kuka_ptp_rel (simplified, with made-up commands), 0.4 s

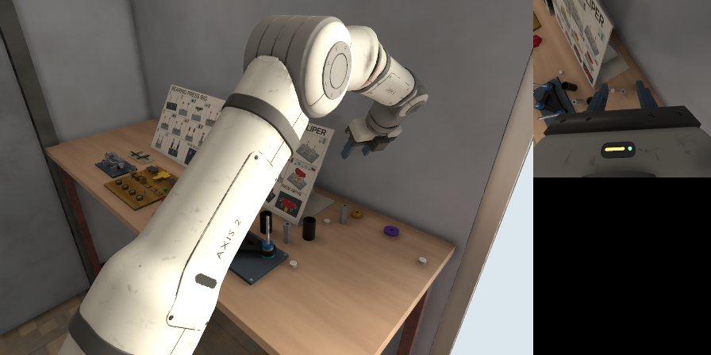R joints 1 43 69 39 54 102, 789 101 226, 32 51 -80, 84 -54 0, 50. Torso joints 519. Base. Camera 46 -217 571, 68 56 -47, 63 -78 -1

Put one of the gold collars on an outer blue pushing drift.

PTP_REL {A1 -0.09, A2 12.13, A3 -8.49, A4 1.35, A5 -3.70, A6 -1.11}
